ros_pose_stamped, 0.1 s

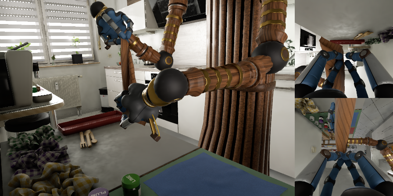R 609 -38 1159, 8 86 -50, -67 42 61, 7, tips 0 -14 177, 6 -2 174, 1 13 175, -10 2 175. L 657 30 899, -9 -90 -44, 73 24 -64, 19, tips 0 21 177, 19 0 176, 0 -17 176, -17 0 176. Base. Camera 1007 630 1100, -58 -79 -22, -80 60 -5
right_pose: {position: {x: 0.6088, y: -0.0381, z: 1.1593}, orientation: {x: -0.293, y: 0.815, z: 0.453, w: 0.213}}
right_gripper: {position: 0.0072}
right_thumb: {thumb_x: 0.0000, thumb_y: -0.0143, thumb_z: 0.1769}
right_index: {index_x: 0.0064, index_y: -0.0016, index_z: 0.1737}
right_middle: {middle_x: 0.0006, middle_y: 0.0126, middle_z: 0.1754}
right_ring: {ring_x: -0.0097, ring_y: 0.0015, ring_z: 0.1753}
left_pose: {position: {x: 0.6574, y: 0.0303, z: 0.8988}, orientation: {x: 0.362, y: 0.766, z: -0.500, w: 0.180}}
left_gripper: {position: 0.0186}
left_thumb: {thumb_x: 0.0000, thumb_y: 0.0207, thumb_z: 0.1766}
left_index: {index_x: 0.0188, index_y: 0.0001, index_z: 0.1758}
left_middle: {middle_x: 0.0000, middle_y: -0.0175, middle_z: 0.1758}
left_ring: {ring_x: -0.0167, ring_y: -0.0001, ring_z: 0.1760}
base: {forward: 0.0000, left: 0.0000, turn_left: 0.000}

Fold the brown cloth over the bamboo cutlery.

right_pose: {position: {x: 0.6089, y: -0.0380, z: 1.1593}, orientation: {x: -0.293, y: 0.815, z: 0.453, w: 0.213}}
right_gripper: {position: 0.0000}
right_thumb: {thumb_x: 0.0000, thumb_y: -0.0063, thumb_z: 0.1726}
right_index: {index_x: -0.0017, index_y: -0.0003, index_z: 0.1687}
right_middle: {middle_x: 0.0000, middle_y: 0.0012, middle_z: 0.1688}
right_ring: {ring_x: 0.0016, ring_y: 0.0003, ring_z: 0.1687}
left_gripper: {position: 0.0195}
left_thumb: {thumb_x: 0.0000, thumb_y: 0.0197, thumb_z: 0.1766}
left_index: {index_x: 0.0178, index_y: 0.0001, index_z: 0.1758}
left_middle: {middle_x: 0.0000, middle_y: -0.0165, middle_z: 0.1758}
left_ring: {ring_x: -0.0147, ring_y: -0.0001, ring_z: 0.1760}
base: {forward: 0.0002, left: 0.0001, turn_left: 0.000}
